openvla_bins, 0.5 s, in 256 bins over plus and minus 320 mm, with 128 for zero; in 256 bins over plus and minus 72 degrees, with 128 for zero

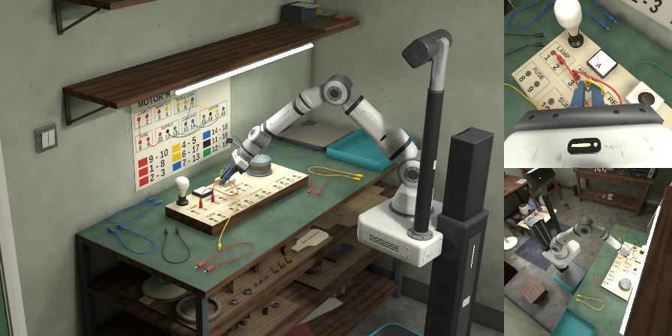R -114 47 2921, -64 74 20, -18 -39 90, 12. Base. Camera 1337, 1 -92 -40

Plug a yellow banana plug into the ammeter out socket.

128 137 132 128 128 128 0 128 128 128
